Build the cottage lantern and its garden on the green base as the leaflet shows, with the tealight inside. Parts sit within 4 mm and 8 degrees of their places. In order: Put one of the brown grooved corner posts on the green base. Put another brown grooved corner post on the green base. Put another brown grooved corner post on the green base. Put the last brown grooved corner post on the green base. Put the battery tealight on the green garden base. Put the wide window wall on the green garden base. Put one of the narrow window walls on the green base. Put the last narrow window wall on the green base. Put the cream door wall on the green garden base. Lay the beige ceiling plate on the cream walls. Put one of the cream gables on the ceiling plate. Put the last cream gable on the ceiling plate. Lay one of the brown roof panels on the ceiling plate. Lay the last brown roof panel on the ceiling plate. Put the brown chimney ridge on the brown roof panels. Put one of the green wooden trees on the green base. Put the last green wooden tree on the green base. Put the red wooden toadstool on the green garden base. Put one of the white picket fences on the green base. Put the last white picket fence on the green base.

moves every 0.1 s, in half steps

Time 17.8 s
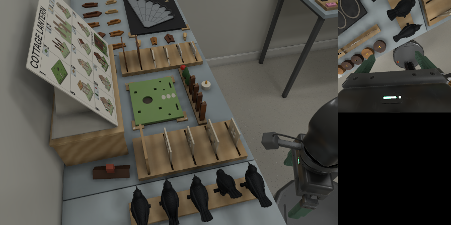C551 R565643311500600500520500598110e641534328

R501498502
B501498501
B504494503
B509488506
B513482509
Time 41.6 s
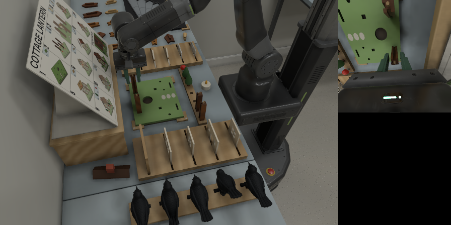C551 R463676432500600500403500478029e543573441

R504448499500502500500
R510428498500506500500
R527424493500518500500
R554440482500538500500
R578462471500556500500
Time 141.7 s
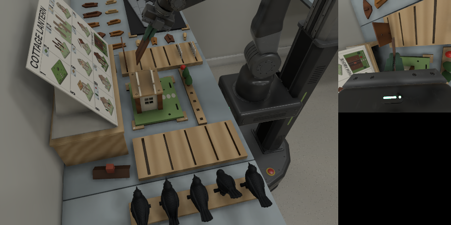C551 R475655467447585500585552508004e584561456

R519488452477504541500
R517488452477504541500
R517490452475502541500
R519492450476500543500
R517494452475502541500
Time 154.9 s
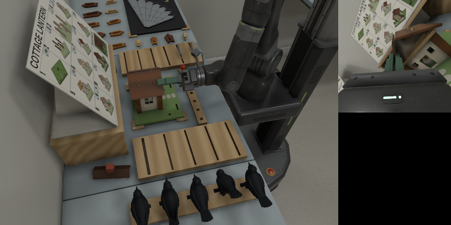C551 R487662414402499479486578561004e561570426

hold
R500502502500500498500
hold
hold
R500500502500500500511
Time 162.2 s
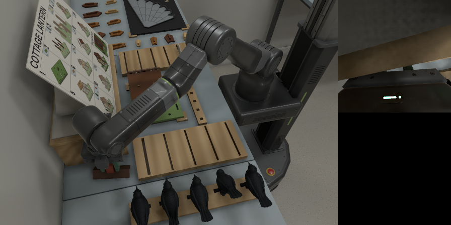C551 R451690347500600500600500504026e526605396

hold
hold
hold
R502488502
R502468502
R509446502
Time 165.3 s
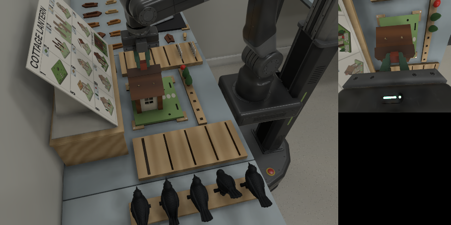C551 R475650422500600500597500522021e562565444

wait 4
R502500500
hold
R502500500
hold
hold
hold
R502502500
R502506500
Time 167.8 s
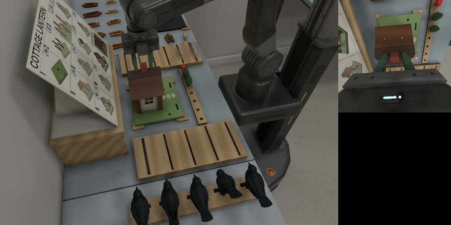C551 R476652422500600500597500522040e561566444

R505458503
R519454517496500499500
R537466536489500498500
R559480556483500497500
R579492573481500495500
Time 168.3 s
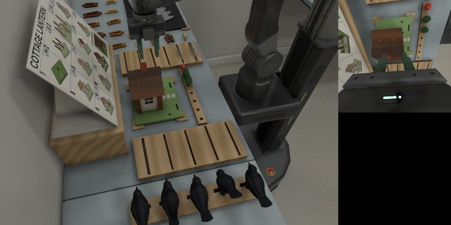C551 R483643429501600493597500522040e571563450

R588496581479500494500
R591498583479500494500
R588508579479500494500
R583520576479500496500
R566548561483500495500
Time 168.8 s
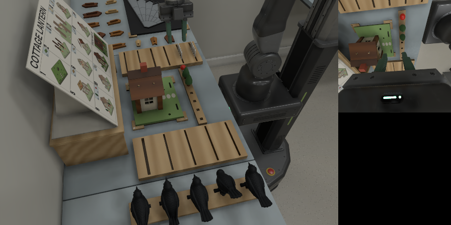C551 R507645450505596472598501522040e592561457

R547576544489498496500
R525594524495498497500
R510598510
R502594502
R500586500
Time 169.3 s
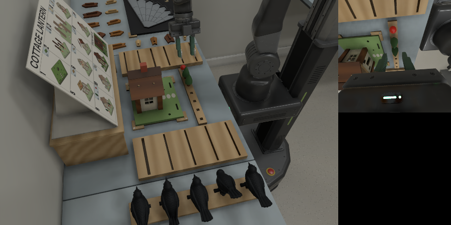C551 R513669457508594467597500523040e584562457

R500566500
R500546500
R502524500
hold
hold
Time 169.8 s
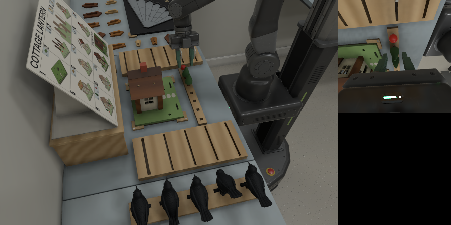C551 R513680457508594467597500523040e576562457

R500500500
hold
hold
R501512496
R502526489
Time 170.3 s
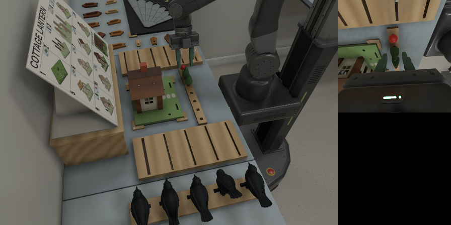C551 R513681456507594467597500523040e575562457

R503536485
R503538485
R504534487
R504526491
hold
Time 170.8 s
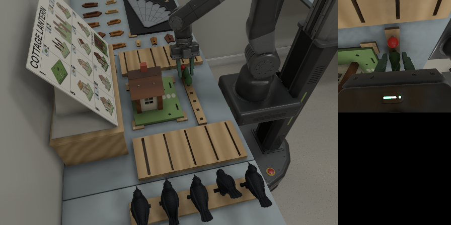C551 R514690453508594467597500523040e568563457

R500502500
R500500500
hold
hold
hold
R502498500500502500460
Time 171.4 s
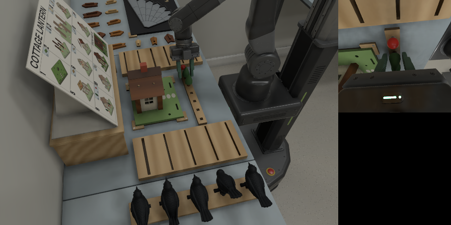C551 R514691453508594467597500523040e567563457

hold
R500500500500500500500
R500500500
hold
hold
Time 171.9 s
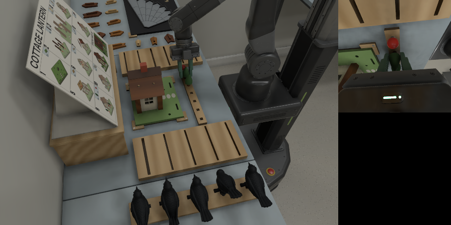C551 R514690453507594467598500522028e567563457

hold
hold
R500490498
R500470498
R485462497
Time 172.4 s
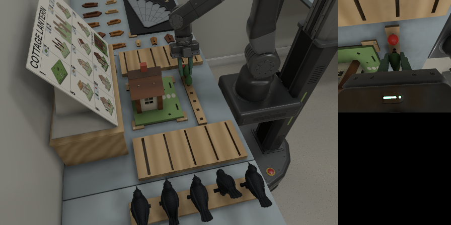C551 R514686453507594467597500522028e570563457

R458470492
R432484484
R413494480
R413498480
R423502482
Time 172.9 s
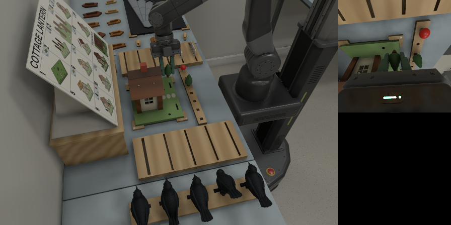C551 R494683448508594467597500522028e559565455

R444506486
R470516491
R487516498
R498508500
hold
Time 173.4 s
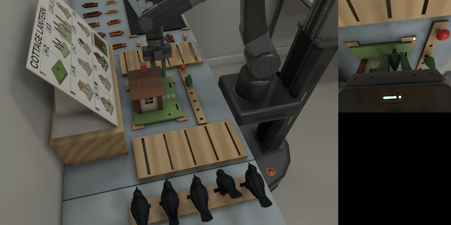C551 R487686447508594467598500522028e551568455

hold
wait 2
R500500498
R502504498
R502508500
R502508500498500500500
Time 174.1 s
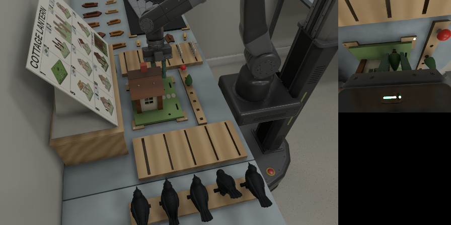C551 R487687447507594467597500522028e550568455

R502510500
R502510500
R502510500
hold
R502498500
hold
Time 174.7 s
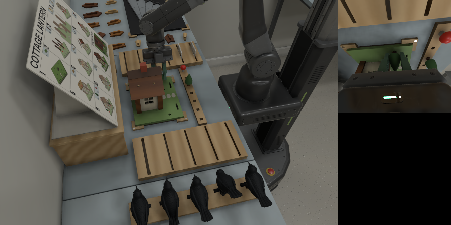C551 R487689447507594466597500522028e549569455

hold
R500500500
hold
hold
R502500500500500500511
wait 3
R500498502
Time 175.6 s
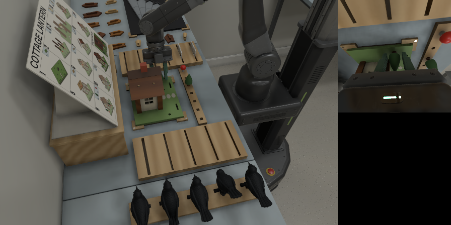C551 R487690447508594466597500522039e548569455

R501484506
R500466510
R500448510
R504436509502500500500
R529446513508500500500
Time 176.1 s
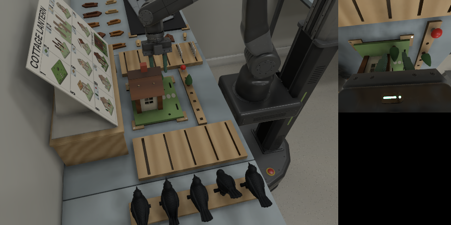C551 R487679449508594467597500522039e555567455

R558464518517500503500
R584482515530500509500
R598494504543500510500
R590500483553500510500
R566502463557500512500
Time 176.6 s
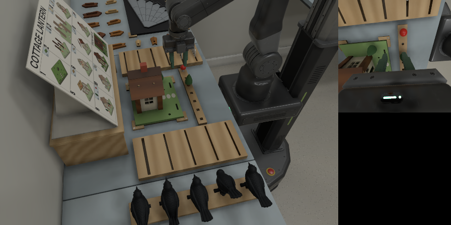C551 R508675450501600498598499522039e582562455

R546502453555498512500
R536508455547500512500
R526516463536500509500
R514524479519500505500
R505524493506500501500
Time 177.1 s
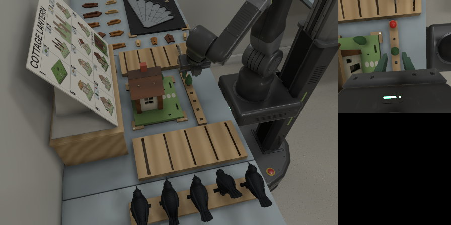C551 R517678440491593536597500523039e582562451

R502514500
hold
hold
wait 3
R498500500
hold
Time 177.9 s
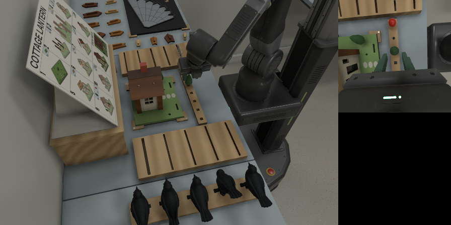C551 R517680440492593537597500523039e580562449

hold
hold
R499514506
R498528513
R499536514
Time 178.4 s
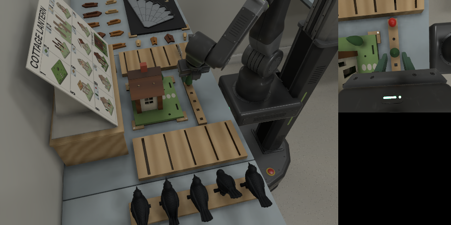C551 R517684441492593537597500523039e578562448

R499540514
R496534513
R498524511
R499512506
hold
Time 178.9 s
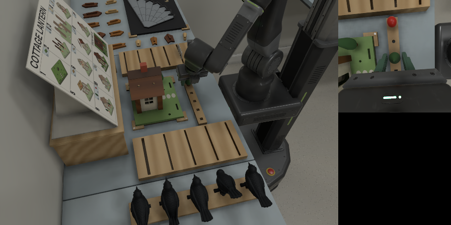C551 R516691444492593537597500523039e572563444

hold
hold
R502500500500502500460
hold
hold
hold
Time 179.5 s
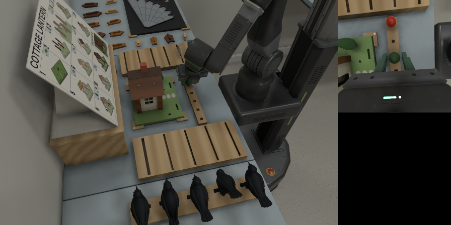C551 R516691444492593537598500522031e572563444

hold
hold
R500490500
R500470500
R499462486
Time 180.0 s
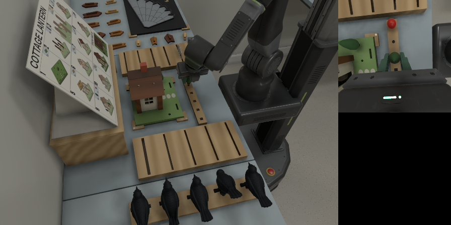C551 R516687443492593536598500522028e575563446

R501468459
R501482429
R501492406
R496500393
R488502390
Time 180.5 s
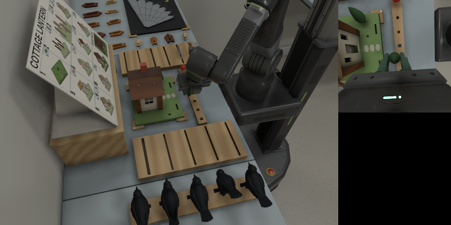C551 R516683421492592537598500522028e574564439

R468502404
R442500427
R426500453
R428502473
R446508486
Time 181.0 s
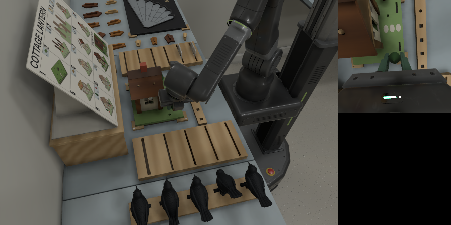C551 R500684405493593537598499522028e562569426

R468516494
R487516498
hold
hold
R500500502
R500500502
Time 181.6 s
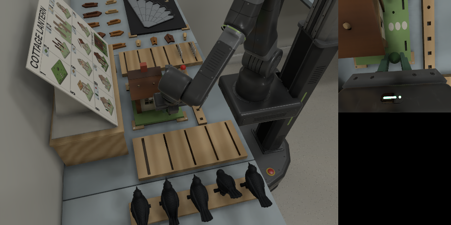C551 R497687405492593537598500522028e558571423

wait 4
R503498504
hold
hold
hold
R500500500
R500502500
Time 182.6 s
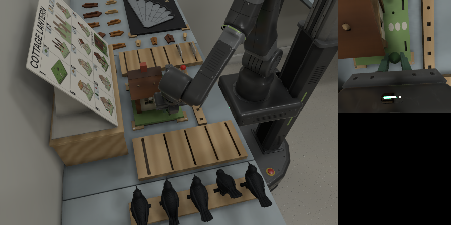C551 R497687405492593537598500522028e558571423

R500506500
R502508500
R502510502
R500510502
R500510502
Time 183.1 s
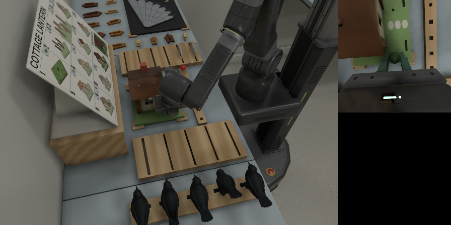C551 R497689405492593537598500522028e557572422

hold
hold
R500500502500500500510
hold
hold
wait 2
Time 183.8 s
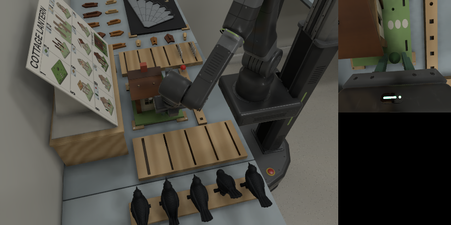C551 R497690405492593537598499522038e556572421

R502500502
hold
R503484495
R504464487
R506444489
R511432496
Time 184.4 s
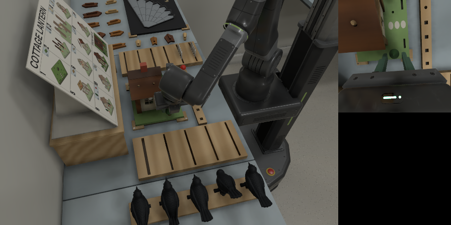C551 R498681402492593537598500522038e560571423

R538442507
R571466519
R579486544502500500500
R566494571504500501500
R541498598
